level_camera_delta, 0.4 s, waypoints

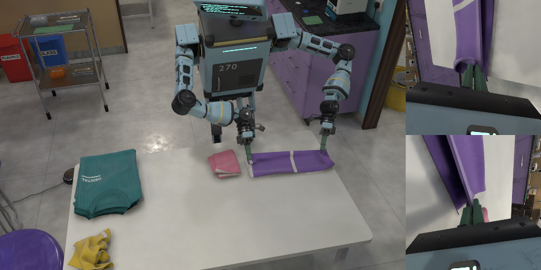R 164 1335 1369, 12 63 -77, 10 -78 -62, 3. L 527 1337 1421, -22 65 -72, 15 76 64, 5. Base. Camera 2172, -3 65 76, 100 5 0

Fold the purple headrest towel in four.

R496510504499500500501 L503509504498501497502 B500500500
